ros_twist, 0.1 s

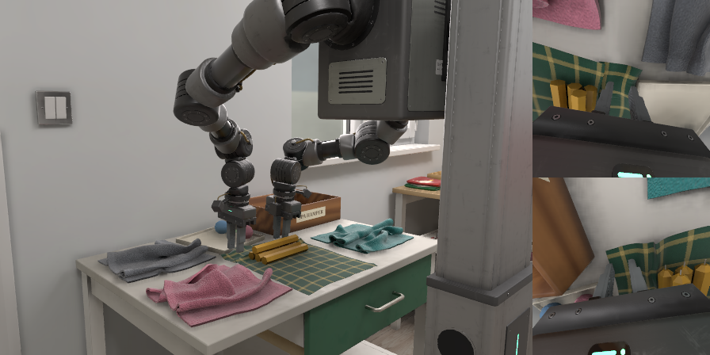R 553 -137 15, 10 0 -99, -99 -3 -10, 26. L 530 59 31, 7 0 -100, 100 3 7, 28. Base. Camera -420 796 410, 74 -66 -15, -67 -74 0

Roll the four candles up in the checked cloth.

right_twist: {linear: {x: -0.006, y: 0.005, z: -0.006}, angular: {x: 0.02, y: 0.23, z: 0.00}}
right_gripper: {position: 0.026}
left_twist: {linear: {x: 0.008, y: 0.002, z: -0.048}, angular: {x: -0.02, y: 0.22, z: -0.01}}
left_gripper: {position: 0.028}
cmd_vel: {linear: {x: 0.000, y: 0.000}, angular: {z: 0.00}}
